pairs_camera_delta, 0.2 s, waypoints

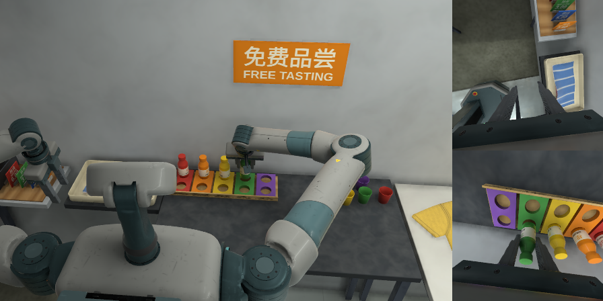R 73 53 1501, 6 36 93, -100 -5 8, 39. L -525 126 1260, 3 65 76, 9 -76 65, 59. Base. Camera 1076, -1 -77 -63

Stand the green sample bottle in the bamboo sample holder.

R: position x=+0 y=+5 z=+3 grip=-3 | L: rotation rx=+0.0 ry=+0.0 rz=+0.1
